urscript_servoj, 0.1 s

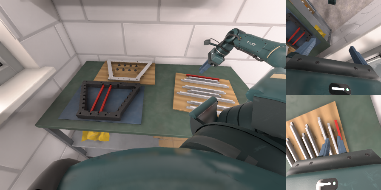R joints 114 95 -119 65 -71 76 -68, 355 -664 85, 29 20 -94, 57 -82 1, 24. L joints 134 48 -108 105 122 -98 55, 398 213 311, 0 0 -100, 0 100 0, 110. Torso joints 393. Base. Head -35 47. Camera 94 -46 471, 56 -39 -73, -57 -82 0
servoj([1.9973, 1.6615, -2.0721, 1.1349, -1.2438, 1.3337, -1.1840]) # right
rq_move(200) # right
servoj([2.3404, 0.8338, -1.8868, 1.8358, 2.1254, -1.7049, 0.9581]) # left
rq_move(0) # left
set_torso([0.393])
set_base([0.000, 0.000, 0.0000])
set_head([-0.6115, 0.8201])

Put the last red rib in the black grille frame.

servoj([1.9479, 1.5686, -2.1118, 0.8878, -1.1142, 1.3795, -1.4416]) # right
set_base([0.000, 0.000, 0.0002])
